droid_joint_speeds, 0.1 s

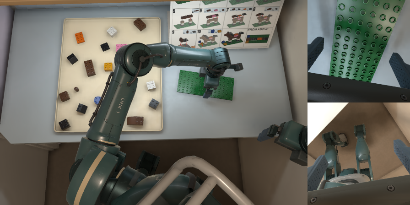R joints -19 140 57 112 -37 91 -123, 316 -169 376, 0 0 -100, 0 -100 0, 110. L joints 101 10 -125 73 -67 62 -19, 530 59 39, 1 0 -100, -95 -30 0, 110. Torso joints 314. Base. Camera 112 84 1028, 24 12 -96, 45 -89 0

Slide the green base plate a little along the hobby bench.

[0.00, 0.00, 0.00, 0.00, 0.00, 0.00, 0.00, 0.00, -0.09, -0.03, -0.03, -0.05, -0.04, -0.06, 0.00, 0.00, 0.000, 0.000, 0.000, 0.00]
